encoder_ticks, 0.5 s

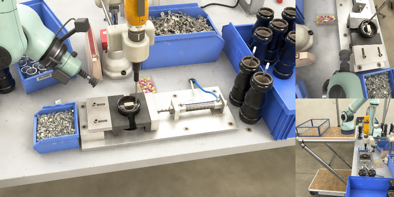R joints 42 46 1 140 -119 52 -23, 524 -435 64, -23 -72 -65, -92 -5 38, 40. Camera -43 -435 573, 69 -15 -71, -18 -98 3
2531,2571,2056,3643,697,2645,1783,40

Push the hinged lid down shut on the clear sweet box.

2547,2600,2036,3627,600,2665,1782,40
